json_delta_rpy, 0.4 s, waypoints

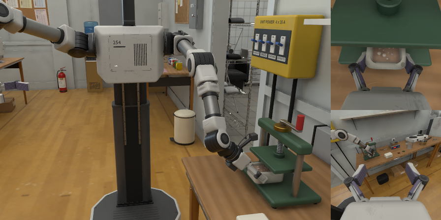R 631 -366 387, 39 92 -7, 91 -40 -9, 96. L 660 427 57, 0 76 -64, 100 0 -1, 85. Camera 1516 -62 594, -94 16 -30, 16 99 0

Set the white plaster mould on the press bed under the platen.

{"right": {"position": {"x": -0.4, "y": 0.4, "z": 0.4}, "rotation": {"roll": -0.1, "pitch": -0.1, "yaw": 0.0}}, "left": {"position": {"x": 0.5, "y": 36.6, "z": -4.5}, "rotation": {"roll": 0.4, "pitch": -0.1, "yaw": 0.0}, "grip": 0.78}}
